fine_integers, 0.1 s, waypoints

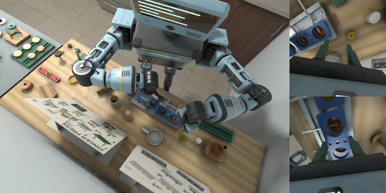R 359 -44 65, 0 0 -100, 94 -34 0, 57. L 485 164 104, 0 1 -100, 86 51 0, 46. Base. Camera 752 -49 888, -45 -1 -89, -19 98 8
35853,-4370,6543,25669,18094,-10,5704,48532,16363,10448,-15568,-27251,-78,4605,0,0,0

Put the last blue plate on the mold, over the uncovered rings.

36121,-4585,5205,25660,18154,50,4723,48498,16352,10481,-15568,-27252,-78,4605,5,2,0
